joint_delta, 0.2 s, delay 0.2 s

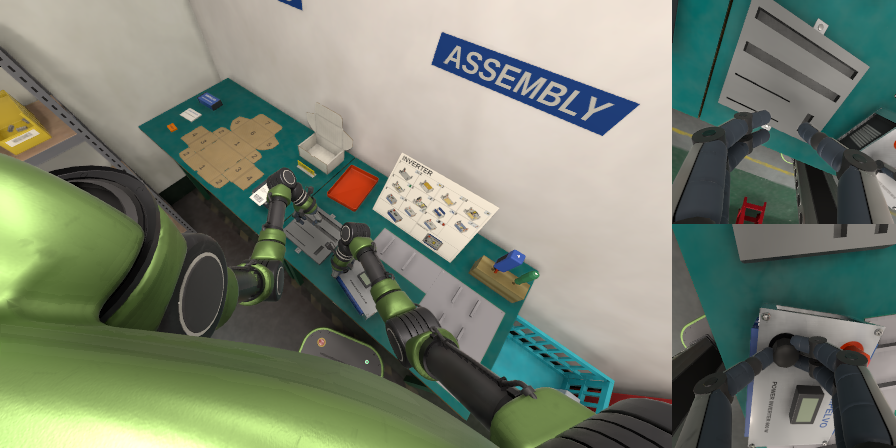R joints -41 19 59 29 -94 60, 404 112 84, 10 -4 -99, 93 -36 11, 16, tips 0 -17 143, 12 15 146, -12 15 146. L joints 20 12 78 39 -101 77, 517 307 149, 0 -1 -100, 5 -100 1, 30, tips 0 24 146, 12 -23 146, -12 -23 146. Torso joints 810. Base. Camera 96 26 1015, 45 17 -87, 36 -93 0

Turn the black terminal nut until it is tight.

R499500501497495494505t500497500i500504500m500503500 L500500500500500500501t500500499i500500500m500500500 B500500500
